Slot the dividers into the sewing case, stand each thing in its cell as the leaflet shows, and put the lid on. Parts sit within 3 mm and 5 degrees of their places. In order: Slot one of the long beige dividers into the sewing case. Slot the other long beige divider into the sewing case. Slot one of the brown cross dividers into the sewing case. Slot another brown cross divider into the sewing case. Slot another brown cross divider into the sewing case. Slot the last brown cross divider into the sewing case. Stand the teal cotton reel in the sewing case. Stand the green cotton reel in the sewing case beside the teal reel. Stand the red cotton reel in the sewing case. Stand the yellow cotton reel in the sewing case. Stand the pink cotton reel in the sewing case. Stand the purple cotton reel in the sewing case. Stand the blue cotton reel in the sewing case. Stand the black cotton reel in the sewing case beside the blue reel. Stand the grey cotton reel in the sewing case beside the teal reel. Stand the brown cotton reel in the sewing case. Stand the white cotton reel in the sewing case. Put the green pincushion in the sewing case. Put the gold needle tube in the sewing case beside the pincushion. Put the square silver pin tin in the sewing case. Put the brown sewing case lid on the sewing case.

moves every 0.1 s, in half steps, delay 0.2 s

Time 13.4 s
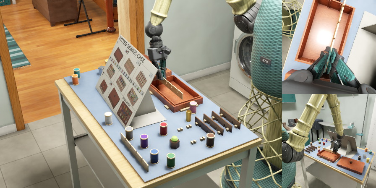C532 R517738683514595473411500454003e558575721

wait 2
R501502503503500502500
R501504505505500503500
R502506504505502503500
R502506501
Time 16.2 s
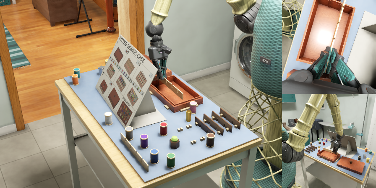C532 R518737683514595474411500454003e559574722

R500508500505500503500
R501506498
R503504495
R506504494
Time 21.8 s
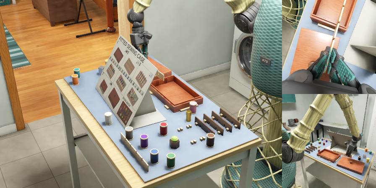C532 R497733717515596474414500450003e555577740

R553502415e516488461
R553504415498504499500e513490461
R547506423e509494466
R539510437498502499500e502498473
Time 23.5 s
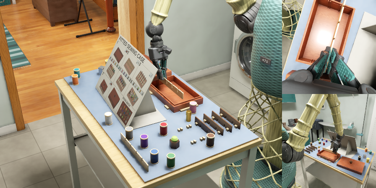C532 R518738683514595473411500454003e558575723

R499510502505500503500
R501508498
R504504493502500501500
R504504493
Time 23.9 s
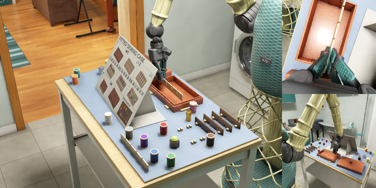C532 R518739683513596475411500454003e557575720

R503510495498500499500
R501514498495500497500
hold
hold
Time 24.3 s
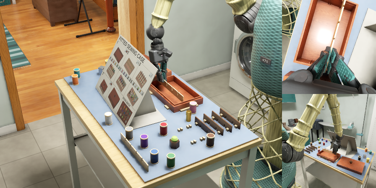C532 R518741683513596475411500454003e556576720

R502500497
hold
R501502498
R500514500
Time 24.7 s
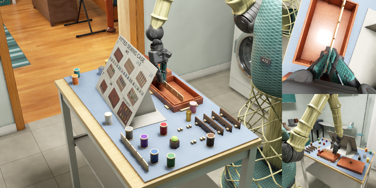C532 R518742683514596474411500454003e554577722

R500524500498500499500
R500528500
R502524501
R502518501e488510493
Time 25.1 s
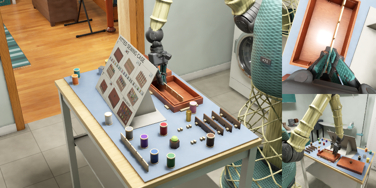C532 R518745683514595473411500454003e551579724

R503512499e491508495
hold
R500504500
hold
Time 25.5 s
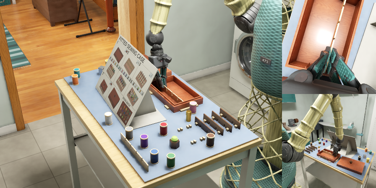C532 R518749683513595473411500454003e548582723

hold
R500504500498500499518
hold
hold
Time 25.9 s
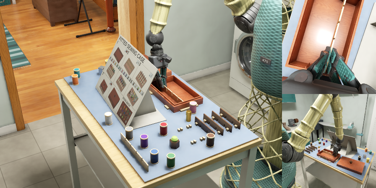C532 R518749683514595473411500454004e548582723

hold
hold
hold
hold
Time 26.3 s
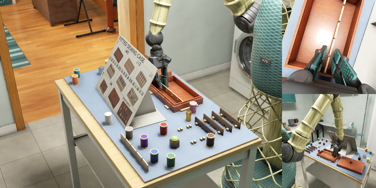C532 R518749683514595473411500454024e547583724

R500470500
R501438498
R503414488502500501500
R503404476503498502500e591442461
R497402461505496503500e595446445
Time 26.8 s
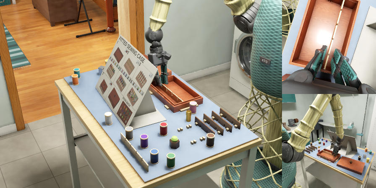C532 R518743683514595472411500454024e553578724

R497406450505496503500e592456443
R498408445506496501500e587466442
R495408441506496501500e585472443
R494410439507494504500e580478447
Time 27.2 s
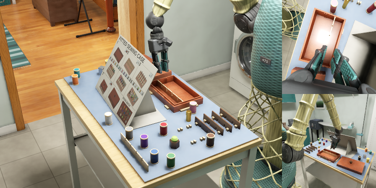C532 R518722675512596476412499452024e573567714

R493412438507494504500e574484453
R490412438507494504500e566490455
R487412439507494504500e559494456
R480418435507494504500e545500455
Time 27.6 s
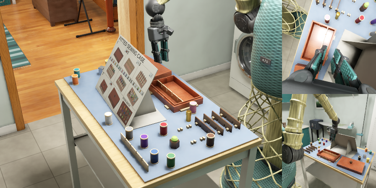C532 R516702662511598481414500449024e592561702

R474426429507494504500e528506452
R462440422507494504500e509514445
R451454418507492504500e491524441
R442476413508492507500e473532435
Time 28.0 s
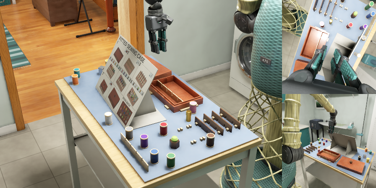C532 R512683648508599488417500445024e602561691

R438498412508494507500e459540432
R435518413506494506500e448546430
R436532416506494506500e446552431
R441544419508494507500e437552449
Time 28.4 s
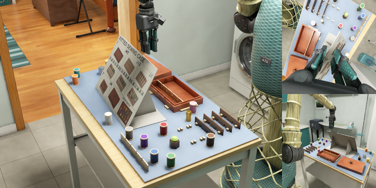C532 R501677630505600494419500441024e598568677

R447556420508492507500e431552459
R451564425505492508500
R458572426505494508500e446558454
R465578429507494509500e445562459
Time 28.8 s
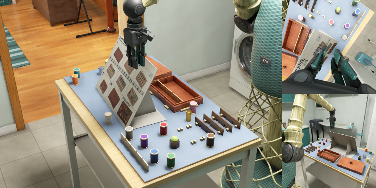C532 R488685612501600501423501437024e584579665

R468580432507492509500e452566455
R468582432505492508500e449568461
R471582432505494508500e454570456
R476578439505494508500e467570453
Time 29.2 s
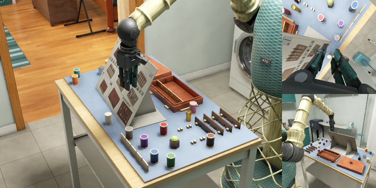C532 R480701597496600506426501433024e573593654

R481570449505494508500e469562466
R486552464e469544486
R490536482e478528494
R494518494499498502500e490512497
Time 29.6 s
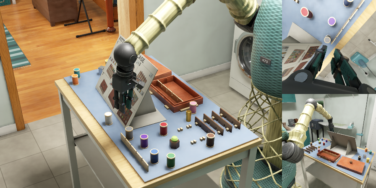C532 R474717583491599511429501429024e564608645

Re498502499
hold
hold
hold
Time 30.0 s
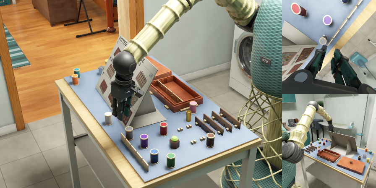C532 R473722580489599511430500429024e561612644

hold
hold
R511516477497510498500
R523532453494520494500
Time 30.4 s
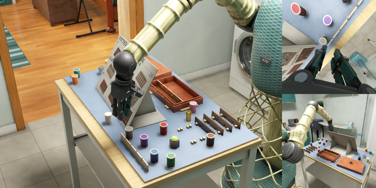C532 R473722581489599510430500429024e561612644

R530544437491526492500
R534546430488530493500e486542480
R534544434488528493500e478540490
R528540445490524494500
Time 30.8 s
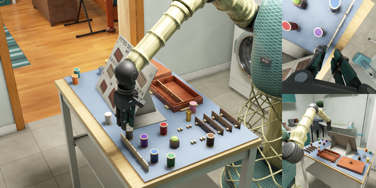C532 R478729570495600507420500441024e561618641

R520532458493518496500
R514522473495508497500
R507510488
hold
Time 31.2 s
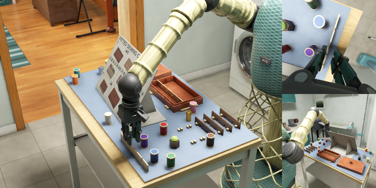C532 R483737559500600501411500454024e558626637

hold
hold
hold
hold
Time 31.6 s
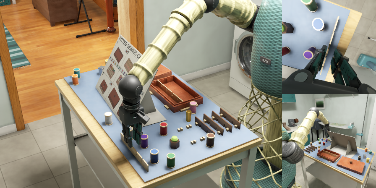C532 R484738558500600500411500454024e558627637

hold
R502526504
R506550506
R504556505
R502544501
R502524501
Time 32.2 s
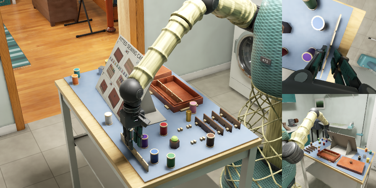C532 R485743559500600500411500454024e557629636

R500506500
hold
hold
R500500500499500502476
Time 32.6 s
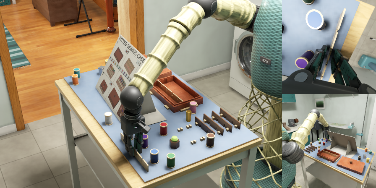C532 R485749559500600500411500454024e556632635

hold
hold
hold
hold
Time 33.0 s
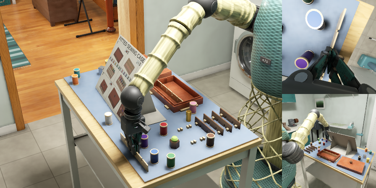C532 R484750559499600500411499454003e556632635

hold
hold
hold
R500478500
R501454498
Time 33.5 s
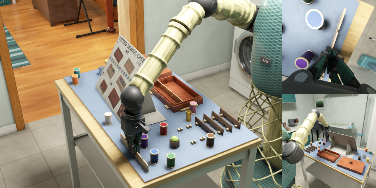C532 R484750559499600500411499454003e556632635

R502428497
R510420499
R540434512e520436526
R574460528e531422530
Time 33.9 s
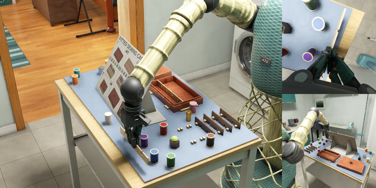C532 R485738558499600500411499454003e557627637

R592478538501502498500e535420535
R595488540e530428536
R595494540501500498500e537434531
R597496541
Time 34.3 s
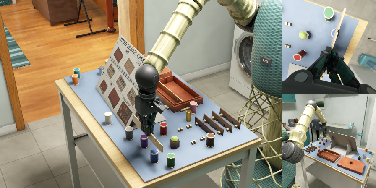C532 R501730564499600500411499455003e564611643

R598496542
R594494546e538446530
R587496554e524448542
R578498565
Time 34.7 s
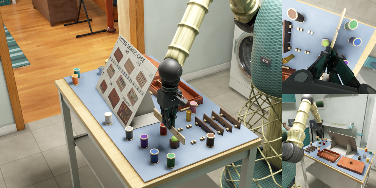C532 R522729573499600500411499454003e575597649

R565498578
R552498589
R533500598
R515502604
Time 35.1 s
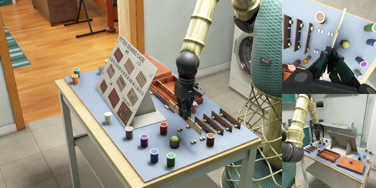C532 R538729588499600500411499454003e581585658

R504502604
R499502604
R497502603
R495504604
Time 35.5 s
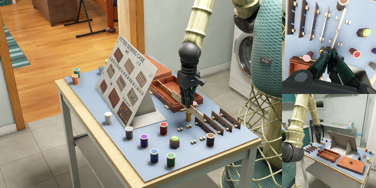C532 R541729611499600499411499454003e582577670

R492504604e494480554
R492506604e492482553
R492506604e491484555
R492506604e489486554
